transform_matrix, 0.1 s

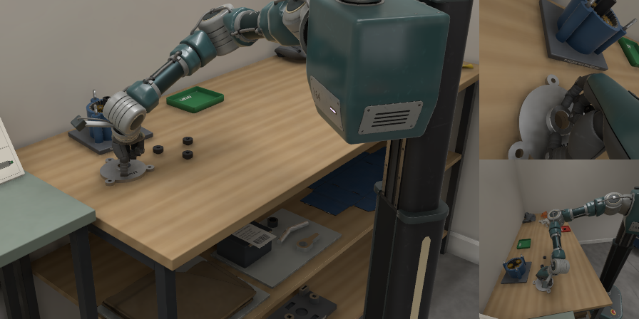R 432 -436 5, 0 0 -100, -8 -100 0, 22, tips 16 21 106, 16 73 108, 6 44 75, -10 40 66, -21 39 60. Base. Camera 514 959 731, -23 -86 -45, -97 26 1
matrix: 0.997 -0.079 0.001 0.432 -0.079 -0.997 -0.002 -0.436 0.001 0.002 -1.000 0.005; gripper: 0.022; thumb: 0.016 0.021 0.106; index: 0.016 0.073 0.108; middle: 0.006 0.044 0.075; ring: -0.010 0.040 0.066; little: -0.021 0.039 0.060
base: 0.000 0.000 0.000

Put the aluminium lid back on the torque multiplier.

matrix: 0.997 -0.078 0.001 0.432 -0.078 -0.997 -0.001 -0.435 0.001 0.001 -1.000 0.004; gripper: 0.006; thumb: 0.016 0.027 0.105; index: 0.018 0.064 0.105; middle: 0.006 0.044 0.072; ring: -0.010 0.040 0.064; little: -0.021 0.039 0.058
base: 0.000 0.000 0.001
